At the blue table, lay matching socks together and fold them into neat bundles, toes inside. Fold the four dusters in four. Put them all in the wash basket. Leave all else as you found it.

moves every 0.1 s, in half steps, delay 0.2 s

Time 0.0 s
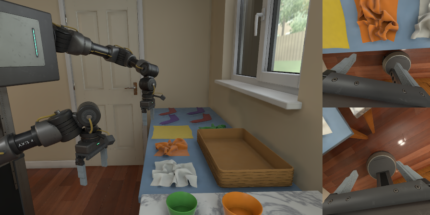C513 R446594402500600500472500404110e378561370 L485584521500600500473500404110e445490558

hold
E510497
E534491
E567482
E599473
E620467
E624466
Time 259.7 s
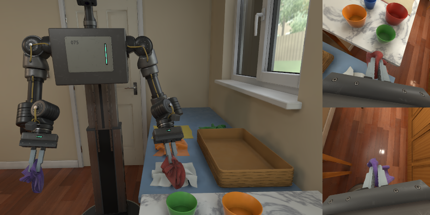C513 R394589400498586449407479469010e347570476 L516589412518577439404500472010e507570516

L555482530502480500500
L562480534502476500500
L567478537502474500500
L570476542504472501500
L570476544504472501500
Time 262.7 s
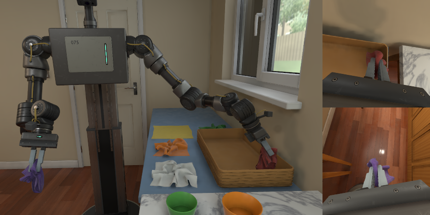C513 R394589400498586449407479469010e347570476 L617596436554583485489489401009e545548508

L498504500498498500500
hold
hold
hold
hold
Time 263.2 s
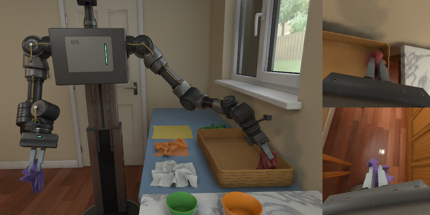C513 R394589400498586449407479469010e347570476 L617598436554583485490488401009e544548508

hold
L502506500
L503512503
L507518504498498501500
L509520506496498501500
L508524508496500501500
L507526512494500501500
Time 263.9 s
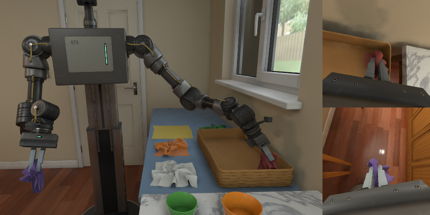C513 R394589400498586449407479469010e347570476 L618602437553583484491486401009e545548508

L506524516492498500500
L504522519492498500500
L503522523492500500500
L501520523492500500500
L501520523491500502500
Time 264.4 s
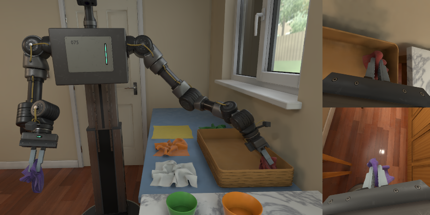C513 R394589400498586449407479469010e347570476 L620609442553582478491480403009e543550512

L501520521491500502500
L501522523494500501500
L501522521494500501500
L501524523
L501522521496498501500
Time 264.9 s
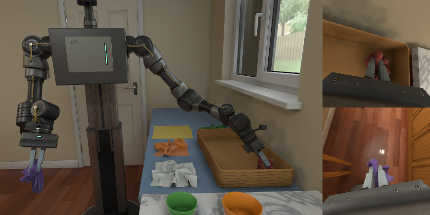C513 R394589400498586449407480469010e347570476 L620614447552581473491474404009e541552518

L500520518496498499500
L500516516496500499500
L501512513
L502510509
L501508506500498502500
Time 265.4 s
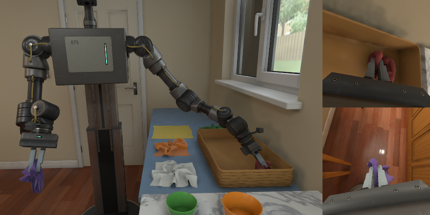C513 R394589400499586449407480469010e347570476 L620618451553580470491471405009e540553521

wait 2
L500506502502500500500
L501506504502500500540
L502504519502500500540
L502502533502500500540e504496528
L502500525502500500537
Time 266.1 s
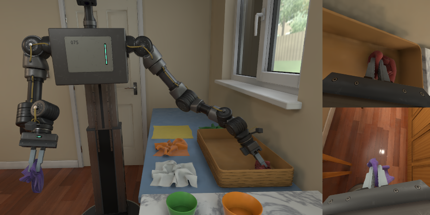C513 R394589400499586449407480469010e347570476 L621618453552580470491470405021e540553522

hold
hold
L500498498500500500500
L500500500
hold
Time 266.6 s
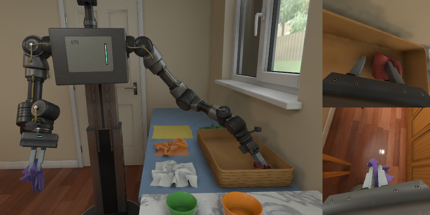C513 R394589400498586449407480469010e347570476 L621618456552580470491471405058e540552525

hold
hold
hold
hold
hold
